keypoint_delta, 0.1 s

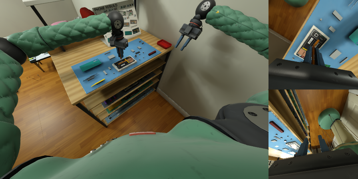R 305 348 573, -40 86 -31, 62 0 -79, 34. L -98 404 561, 0 100 1, -88 0 48, 12. Base. Camera 506, 0 83 55, 100 0 0

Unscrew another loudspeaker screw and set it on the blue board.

R501501500 L479503488512499496488499502 B500500500
